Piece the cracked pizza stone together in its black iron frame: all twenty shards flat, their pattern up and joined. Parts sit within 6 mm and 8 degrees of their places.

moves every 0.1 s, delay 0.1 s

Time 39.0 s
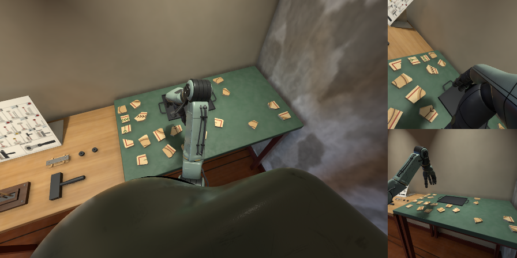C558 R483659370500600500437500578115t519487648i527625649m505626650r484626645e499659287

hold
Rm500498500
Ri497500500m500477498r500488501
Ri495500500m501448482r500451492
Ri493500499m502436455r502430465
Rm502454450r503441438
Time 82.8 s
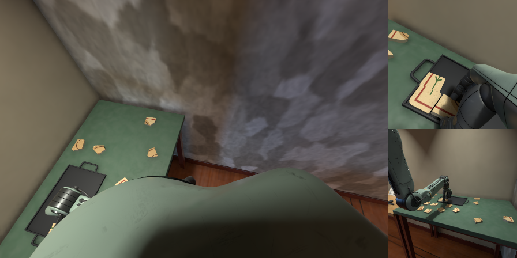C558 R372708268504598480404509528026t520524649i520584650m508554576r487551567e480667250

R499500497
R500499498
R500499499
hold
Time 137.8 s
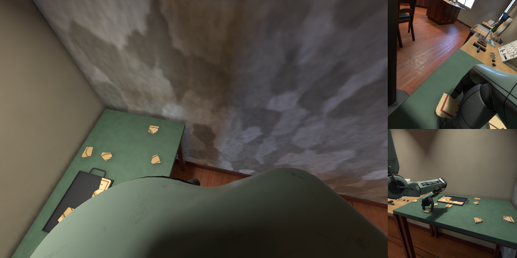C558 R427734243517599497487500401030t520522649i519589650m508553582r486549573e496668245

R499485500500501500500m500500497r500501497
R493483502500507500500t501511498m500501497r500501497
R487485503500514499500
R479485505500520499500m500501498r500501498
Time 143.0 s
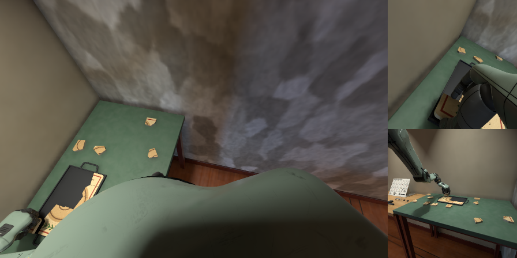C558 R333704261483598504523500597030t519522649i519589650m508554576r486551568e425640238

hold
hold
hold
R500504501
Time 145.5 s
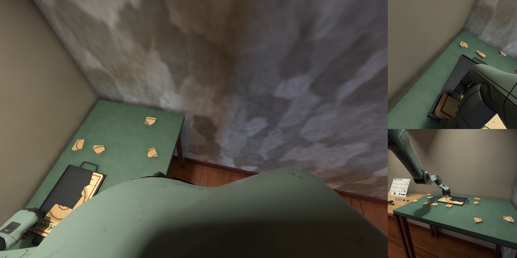C558 R334708262482598500523504597032t520521649i519591650m508554576r486551568e426641239

R501488502t500497500i500504500m500499503r500499502
R501487511500499500500t500494500i500506500m500499507r500499506
R503488522500498499500t500491500i500508500r500497508
R505489535500497498500t500489500i500510500m500500507r500498508
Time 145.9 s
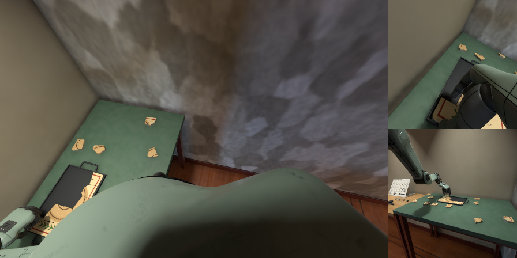C558 R334704264482598500522504597036t519518649i519594650m508553579r486550570e427642240

R505490545500495497500t500491500i500509500m499500507r500499506
R505492552500494497500
R506494556501494497500m500500504r500500502
R507496557501494497500
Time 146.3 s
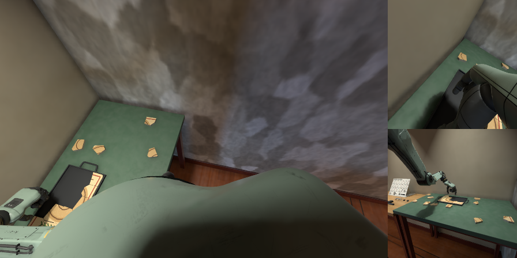C558 R336699283486599498515504599053t520507649i519605650m508553588r486548579e429644249

R507496558501494497500
R507497558501494498500
R507498557501494498500
R506500557501494497500
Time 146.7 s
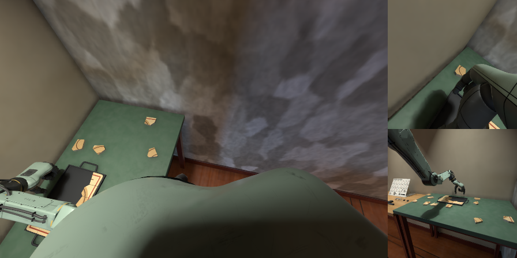C558 R339698308491600498506503600053t519507649i519606650m508553590r486548579e431644260

R506501558502494497500
R506502557502494498500
R506504556501495498500
R506505552501495498500
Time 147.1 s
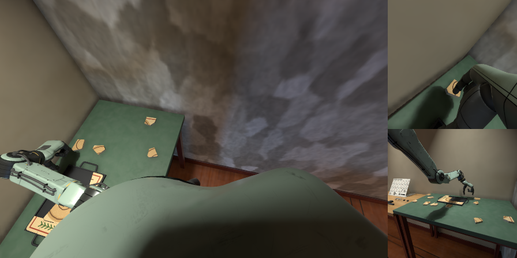C558 R342698334496600498496501600053t519507649i519606650m508553590r486548579e430640272

R505506545502495498500
R503508533502497499500
R502508522501498500500
R501506511
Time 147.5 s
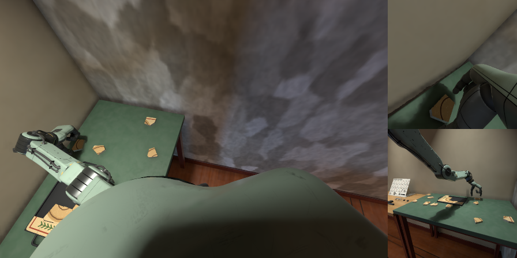C558 R344701354500600499490501599053t519507649i519606650m508553590r486548579e426632283

hold
R500500499501500500500
hold
hold
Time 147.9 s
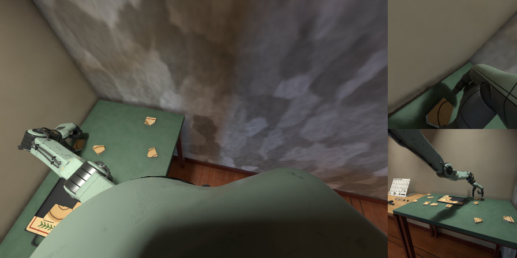C558 R345703357500600500488500599053t519507649i519606650m508553590r486548579e426630285

hold
R500511500t500504500i500499500
R500521500t500507500i500495500
R499518500t500510500i500492500
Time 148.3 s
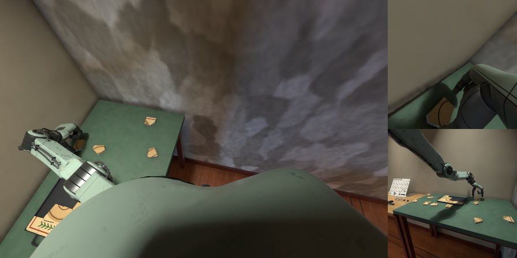C558 R345705357500600500488500599053t519507649i519606650m508553590r486548579e425630286

R499510500t500511500i500490500
R500505500t500510500i500490500
Rt500499500i501500500
Rt501502500i501497500m500500499r500500499
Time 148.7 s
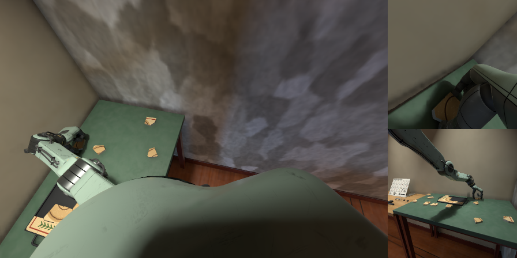C558 R345710357500600500488500599037t519518649i519596650m508553590r486548579e423626287

Rt501506499i501493499m500499496r500500496
Rt501509499i501491499
Rm500500496r500500496
Rt500511499i501489499m500500496r500500497
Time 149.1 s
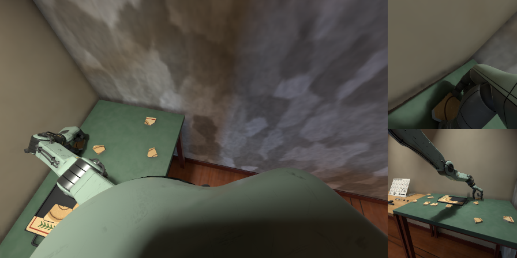C558 R345711357500600500488500599037t520518649i520595650m508552586r486548576e423626287

Rm500500496r500500497
R500498500m500500496r500501497
R500491500m500500496r500501497
R500485499500499500500
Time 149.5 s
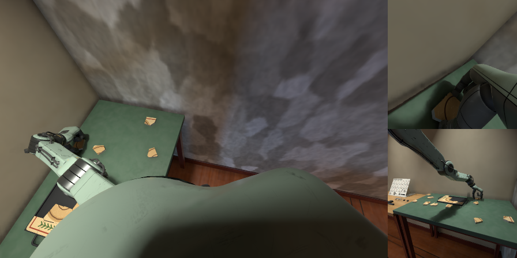C558 R345710357500600500488500599036t519518649i519595650m508552582r486549572e424627287

R501485495500494500500t501511499m500500497r500501497
R503489490501489500500
R505491486501484500500m500501498r500501498
R505492482501479500500
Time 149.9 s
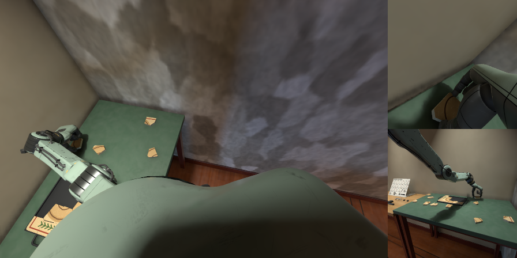C558 R345704355500600501480499598036t519518649i519595650m508552578r486550569e430635283

R506493481501477501500m500501498r500502499
R507494478501474501500
R507495476501470501500
R507496475500469501500
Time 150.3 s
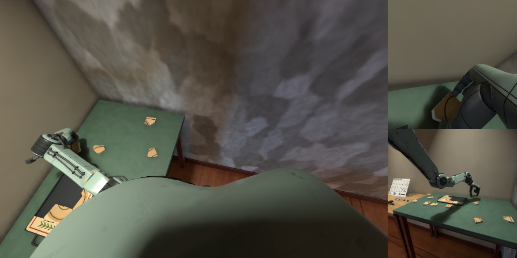C558 R348701346499600503446497584037t519518649i519595650m508554576r486552568e442648277

R507496475500469501500
R507496475500469502500
R508497474500469502500
R508498473499468502500
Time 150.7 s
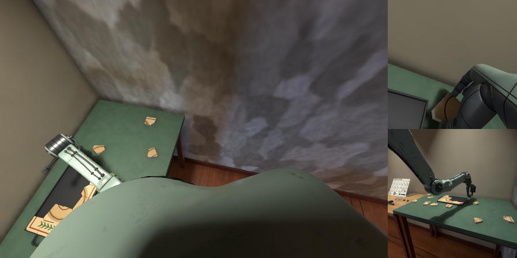C558 R351699335496600504413495550037t519518649i519595650m508554575r486552567e453654274

R508498473499467502500
R507498473499466501500
R508499473498465501500
R508499472498464502500
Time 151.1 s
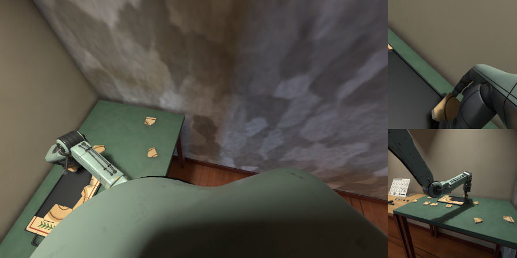C558 R354698322492600502400492501037t519518649i519595650m508554575r486552567e457656275

R508500472498464502500
R507500471498464501500
R507501471498465500500
R507502471497465500500
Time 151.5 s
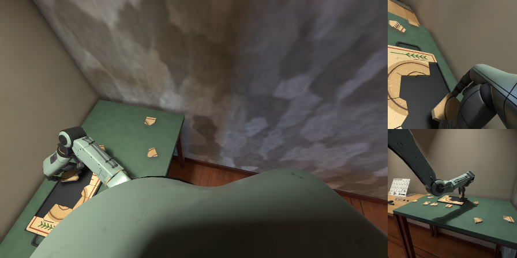C558 R358698309490599496415489449037t519518649i519595650m508554575r486552567e454653278

R507502471497464500500
R507503472497465500500
R507504474497468499500
R506505477498472499500
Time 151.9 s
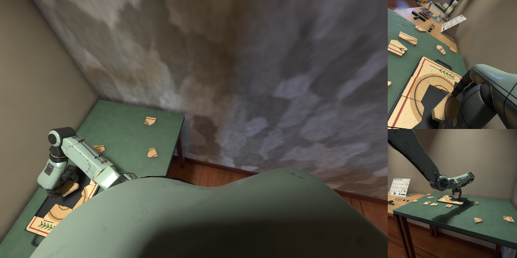C558 R361699296493599489454487412037t519518649i519595650m508554575r486552567e445647281

R504506482498478499500
R503507488498485499500
R501504495499493499500
R501501499
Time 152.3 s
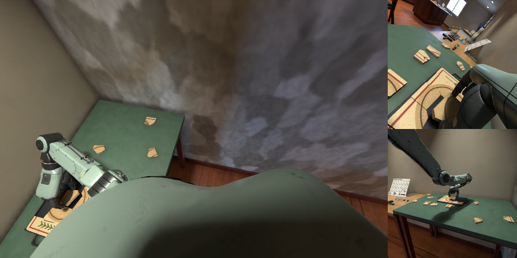C558 R363702288498599485486484402037t519518649i519595650m508554575r486552567e437641282

R500499500500500500500
hold
R500500500
hold
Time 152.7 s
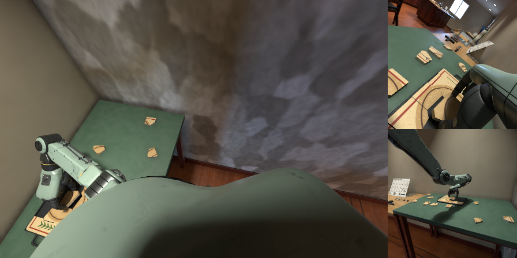C558 R363702287498599484488484402037t519518649i519595650m508554575r486552567e436641282

hold
R500500500
R500506500
R500511500
R500512500
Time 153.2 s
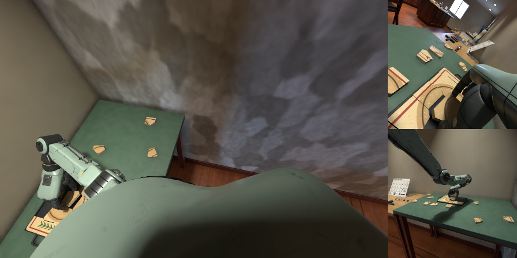C558 R363704287498599484488484402037t519518649i519595650m508554575r486552567e435640282

R501510500
R501506499
R502502498
R502500498
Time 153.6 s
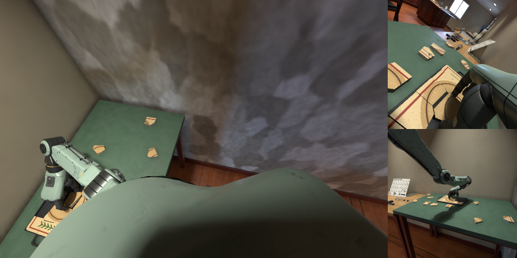C558 R364708287498599484488484402037t519518649i519595650m508554575r486552567e435640283

R502500498
R502499498
R502499498
R502500499
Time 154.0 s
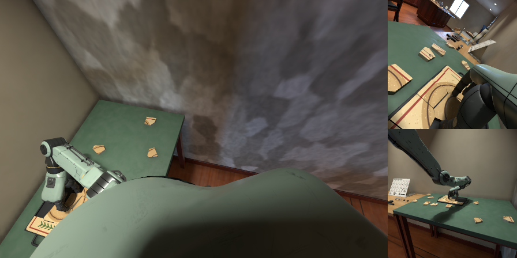C558 R365708286498599484488484402037t519518649i519595650m508554575r486552567e436641282

hold
hold
hold
R500499500t500505500i500495500
R500498500t499500500i500499500
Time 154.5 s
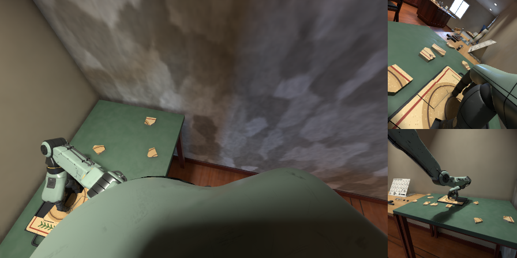C558 R365708286498599484488484402037t519518649i519595650m508554575r486552567e437642281

R500497500t500499500i500501500
R500496500
R500492500t500499500i500501500
R500488498500501500500t500498500i500502500m500499502r500499502
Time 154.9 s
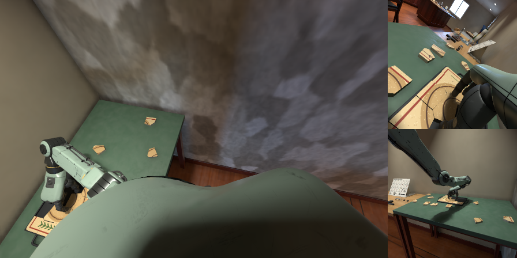C558 R365707286498599484488484402039t519517649i519596650m508554575r486552567e437642281

R495487490500505500500t500494500i500506500m500499507r500498506
R490488480501510500500t500494500m500498509r500499506
R485490469502515499500m500499509r500499507
R482492459501519499500m500500507r500499506
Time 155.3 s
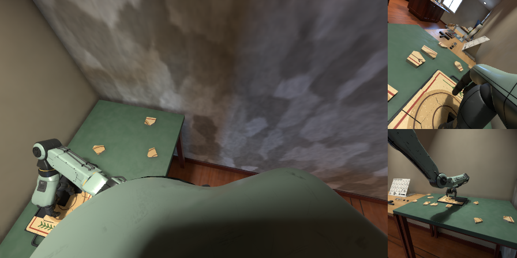C558 R362701280497599486476486404046t519511649i519601650m508552583r486551573e440646277

R478493453501523500500r500498505
R476494451502525500500m500501503
R476495450502525500500
R475497449502525500500r500500501
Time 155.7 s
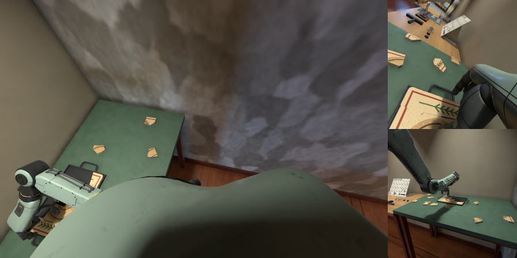C558 R352698259495599491444490418048t519510649i519602650m508552589r486549579e447654265

R475498449501525499500
R475498449501525499500
R476500451502525500500
R476500453502524500500
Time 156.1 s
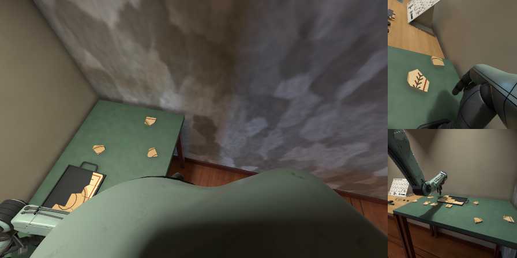C558 R341697237495600496417494445048t519510649i519602650m508553590r486549580e450657252

R476500454501523500500
R476501454501522499500
R477503455501522499500
R477504455501522499500
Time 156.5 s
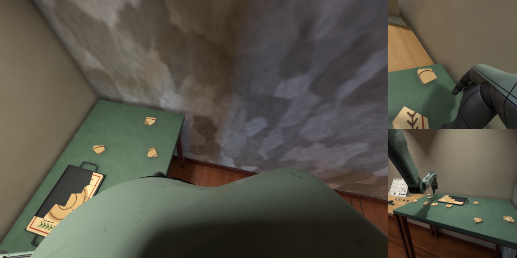C558 R330698216497600499403497477048t519510649i519602650m508553590r486549580e446655241

R478505456501522499500
R479505459501521499500
R482506464500518500500
R486508473500513500500
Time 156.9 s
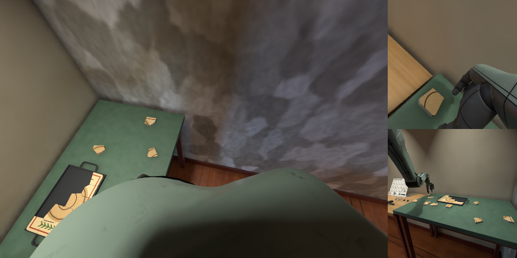C558 R321700197500600500400500509048t519510649i519602650m508553590r486549580e435647228

R491508483501509500500
R495504493
R499501498
hold
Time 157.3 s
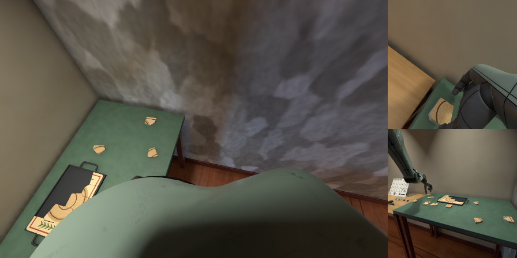C558 R318703191500600500402500521048t519510649i519602650m508553590r486549580e429639220

hold
hold
R500511500t500502500i500498500
R500521500t500506500i500494500
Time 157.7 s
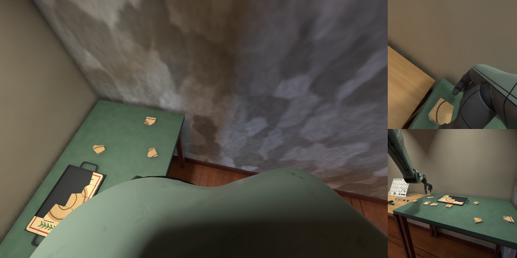C558 R318703191500600500402500520048t519510649i519602650m508553590r486549580e429639220

R500519501t500509500i500491500
R500510500t500511500i500490500
R501504500t500511500i500489500
Rt500504500i500495500
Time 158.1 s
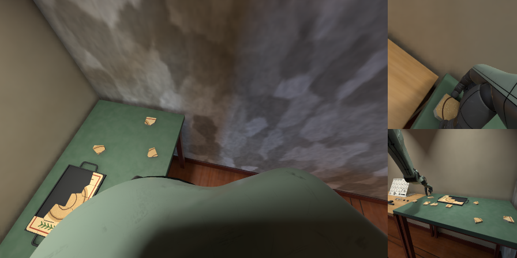C558 R318710191500600500402500520033t519520649i519592650m508553590r486549580e428638220

Rt501500500i501498500
R500501500t501503499i501494499m500500498r500500498
Rt501508498i502490498m500499496r500500496
Rt500509498i501490498
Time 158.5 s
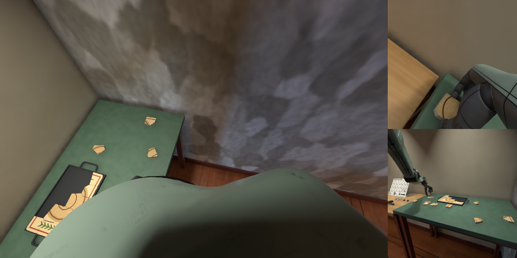C558 R318710191500600500402500520032t519520649i520590650m508553588r486549579e428638220

Rt500511499i501489499m500500496r500500496
Rm500500496r500500497
R500498501t501511499m500500496r500500497
R500492501m500500496r500501497
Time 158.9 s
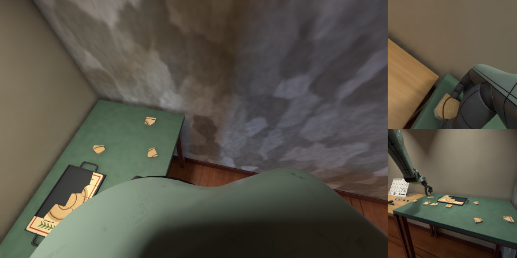C558 R318710191500600500402500520031t519520649i520590650m508552583r486549574e428638220

R500485502499501500500
R504483510499505499500m500500496r500501497
R508485521500510499500
R511488532500515498500m500501497r500501497
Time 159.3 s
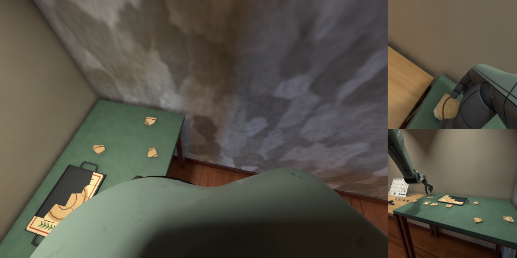C558 R319704194500600499403500526031t519520649i520589650m508552579r486550570e429640221

R514490540500519498500
R516492547500522498500
R518493551499524497500
R519494553499525497500
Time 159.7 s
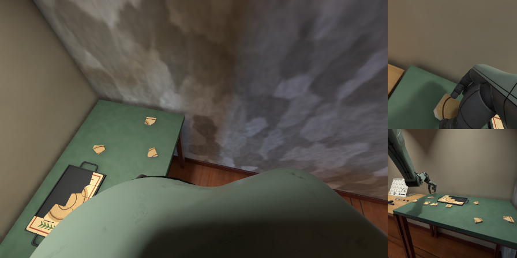C558 R326700212502600498416503553032t519520649i520589650m508553576r486551568e434646226

R519496553499525497500
R518497554499525497500
R518497554499525497500
R519498553499525498500
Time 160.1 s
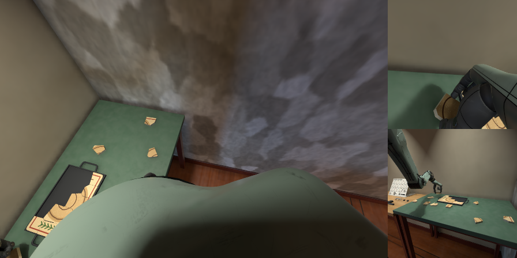C558 R334698236504600493442508581032t519520649i520589650m508553576r486551568e437649233

R519499553498524498500
R519500553498524498500
R519501554499525498500
R519502554499525499500
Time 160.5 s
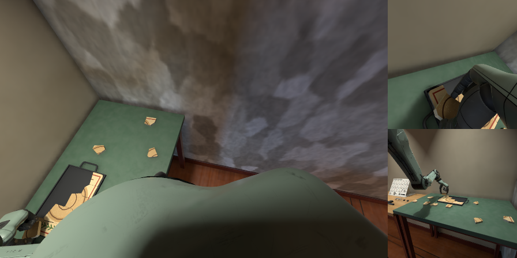C558 R342698259502599488476512596032t519520649i520589650m508553576r486551568e437650241

R519503553498525499500
R518505548498523499500
R516506543499520500500
R512507532499515500500
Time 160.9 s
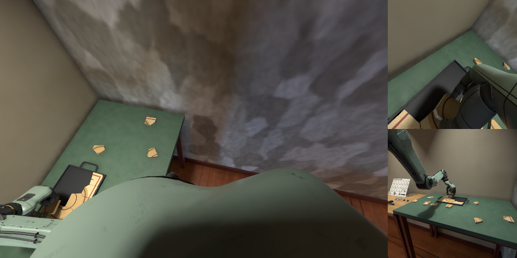C558 R350700281498599484512516598032t519520649i520589650m508553576r486551568e437650250

R508508521499510499500
R504505511500505499500
hold
R500499500501500500500
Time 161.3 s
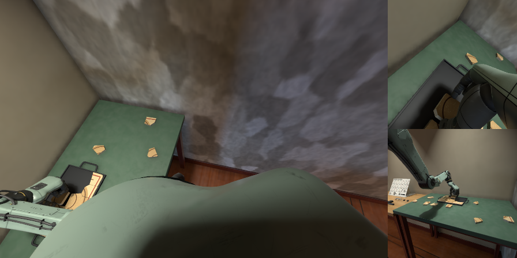C558 R353703289496599483524517595032t519520649i520589650m508553576r486551568e436649255

hold
R500500500
hold
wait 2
R500506500
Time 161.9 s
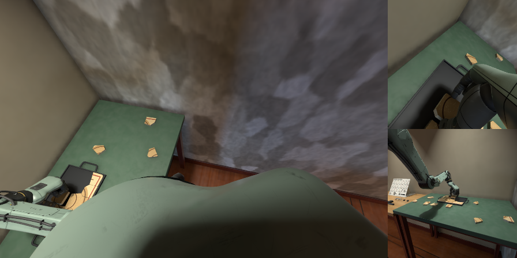C558 R353703289497599484524516596032t519520649i520589650m508553576r486551568e436649255

R500512500
R500512500
R501509500
R501506499
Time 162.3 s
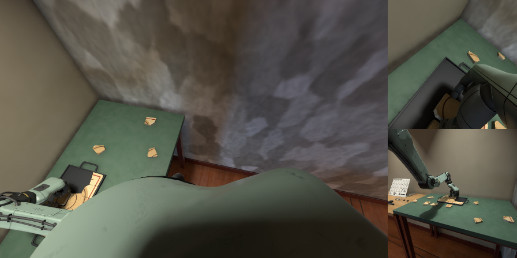C558 R353707289497599484524516596032t519520649i520589650m508553576r486551568e436649255

R501502498
R502500497
R502500497
hold
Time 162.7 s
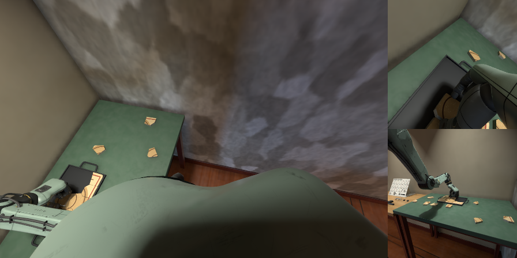C558 R353708288496599484524516596032t519520649i520589650m508553576r486551568e437650254

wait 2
Rt500505499i500495499
R500499500t500501500i500500501
R500497500t500499500i500501500
R500495500
